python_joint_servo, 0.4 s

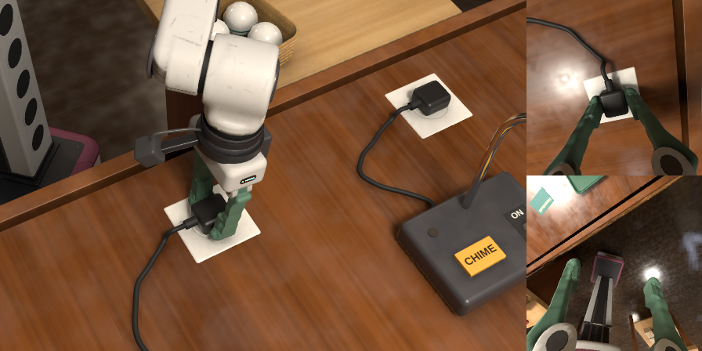R joints 108 3 13 -157 115 -155, 528 36 306, 0 0 -100, 0 -100 0, 100. L joints -18 86 91 93 -67 -52, 296 581 22, 11 -10 -99, -71 -71 0, 35. Torso joints 742. Camera 776 714 793, -57 -10 -81, -24 97 6
right.servo_j([1.892, 0.045, 0.228, -2.732, 2.001, -2.703])
right.gripper.move(0.100)
left.servo_j([-0.317, 1.501, 1.590, 1.626, -1.172, -0.901])
left.gripper.move(0.035)
torso.move(0.742)

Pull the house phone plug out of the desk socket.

right.servo_j([1.871, 0.045, 0.277, -2.732, 2.026, -2.692])
left.servo_j([-0.339, 1.526, 1.600, 1.650, -1.151, -0.899])
left.gripper.move(0.000)
